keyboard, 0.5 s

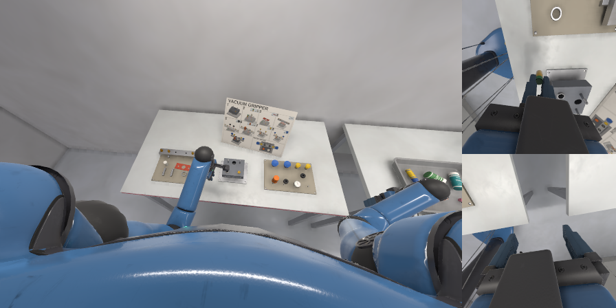R 689 744 168, 0 100 0, 99 0 -10, 94. L -107 766 319, 0 100 0, 33 0 95, 14. Base. Head 6 59. Camera 894, 0 86 51, 100 0 0

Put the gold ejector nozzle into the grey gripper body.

L> d17 r11 w10 e20 x14
